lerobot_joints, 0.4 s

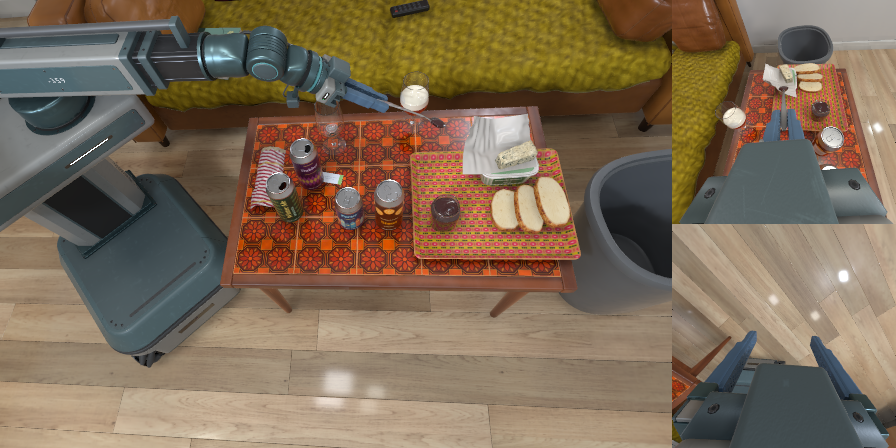R joints 0 148 194 0 -90 0, 793 -170 205, 0 0 -100, 0 -100 0, 80. L joints 43 6 66 -10 -39 13, 512 640 296, 49 61 -62, 78 -63 0, 10. Torso joints 434. Camera 905 256 898, -39 22 -90, 67 73 -11
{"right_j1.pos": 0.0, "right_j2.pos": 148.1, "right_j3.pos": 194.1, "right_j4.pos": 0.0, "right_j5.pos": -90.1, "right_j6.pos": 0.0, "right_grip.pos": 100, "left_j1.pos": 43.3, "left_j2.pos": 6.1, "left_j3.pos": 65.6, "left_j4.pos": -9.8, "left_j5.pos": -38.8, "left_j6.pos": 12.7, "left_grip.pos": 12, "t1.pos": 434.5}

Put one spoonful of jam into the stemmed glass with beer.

{"right_j1.pos": 0.0, "right_j2.pos": 148.3, "right_j3.pos": 194.2, "right_j4.pos": 0.0, "right_j5.pos": -90.1, "right_j6.pos": 0.0, "right_grip.pos": 100, "left_j1.pos": 51.0, "left_j2.pos": 2.8, "left_j3.pos": 60.9, "left_j4.pos": -8.0, "left_j5.pos": -39.8, "left_j6.pos": 10.2, "left_grip.pos": 0, "t1.pos": 434.5}
